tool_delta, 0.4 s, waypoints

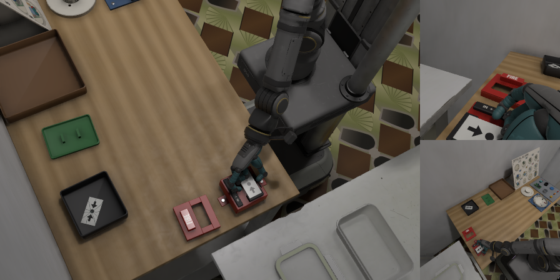R 215 1194 454, 28 79 -55, -87 -2 -49, 28, tips 13 11 91, 14 67 92, 5 37 56. Base. Camera 1232, 9 90 43, 100 -10 0

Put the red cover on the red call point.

R508499488500500500501t500500499i500501500m500499505 B500500500
